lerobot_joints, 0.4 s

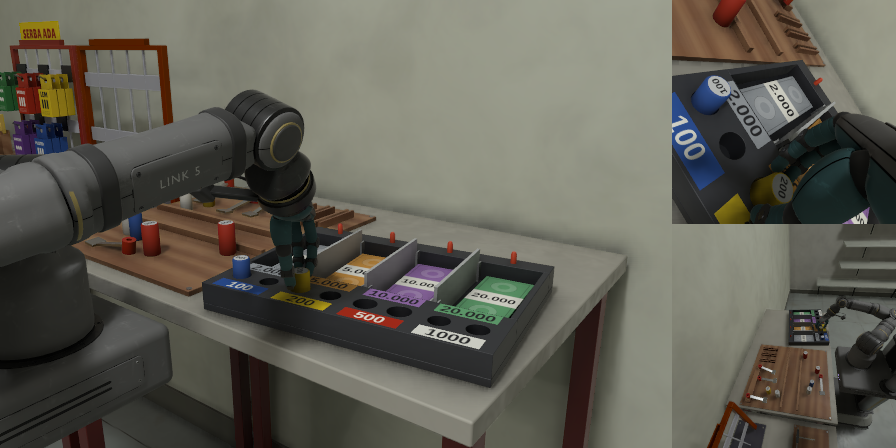R joints 139 85 106 132 -59 65 -30, 284 -206 53, 1 -2 -100, 93 37 0, 29, tips 12 19 105, 18 61 105, 3 60 106. Torso joints 443. Base. Camera -234 -670 324, 76 59 -29, 61 -79 -1
{"j1.pos": 138.7, "j2.pos": 85.3, "j3.pos": 105.8, "j4.pos": 132.3, "j5.pos": -59.4, "j6.pos": 64.9, "j7.pos": -29.6, "grip.pos": 36, "thumb_x.pos": 12.5, "thumb_y.pos": 18.6, "thumb_z.pos": 104.5, "index_x.pos": 17.5, "index_y.pos": 60.6, "index_z.pos": 105.5, "middle_x.pos": 3.4, "middle_y.pos": 60.1, "middle_z.pos": 105.5, "t1.pos": 442.7, "forward.pos": 0.0, "left.pos": 0.0, "turn_left.pos": 0.0}

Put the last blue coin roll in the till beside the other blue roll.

{"j1.pos": 132.6, "j2.pos": 78.3, "j3.pos": 112.6, "j4.pos": 133.0, "j5.pos": -56.1, "j6.pos": 62.0, "j7.pos": -18.1, "grip.pos": 41, "thumb_x.pos": 12.5, "thumb_y.pos": 16.6, "thumb_z.pos": 104.5, "index_x.pos": 17.5, "index_y.pos": 62.4, "index_z.pos": 105.5, "middle_x.pos": 3.4, "middle_y.pos": 62.0, "middle_z.pos": 105.5, "t1.pos": 442.7, "forward.pos": -0.1, "left.pos": -0.1, "turn_left.pos": 0.0}
